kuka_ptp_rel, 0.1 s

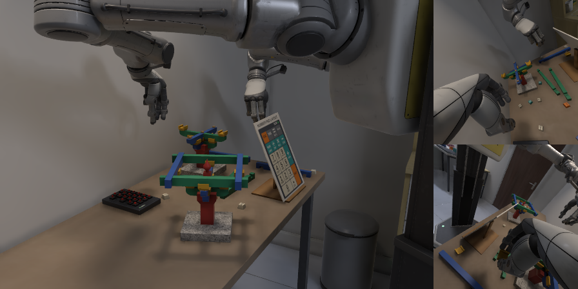R joints 65 24 -50 69 103 -99 -75, 616 -38 955, -13 -7 -99, -69 73 4, 19, tips 16 33 134, 26 68 135, 7 69 135, -11 47 60. L joints 51 88 -64 124 74 -38 18, 578 337 1025, 0 0 -100, -79 62 0, 36, tips 14 -25 134, 26 -76 135, 7 -77 135, -10 -44 71. Torso joints 791. Base. Camera -507 711 1288, 85 -44 -29, -46 -89 0

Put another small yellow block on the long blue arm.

R: PTP_REL {A1 1.10, A2 0.66, A3 0.66, A4 0.90, A5 1.20, A6 -0.80, A7 1.42}
R: GRIP(4.4)
L: PTP_REL {A1 -0.18, A2 -0.12, A3 -0.07, A4 -0.04, A5 -0.32, A6 0.12, A7 0.12}
SET_torso({t1 1.9})
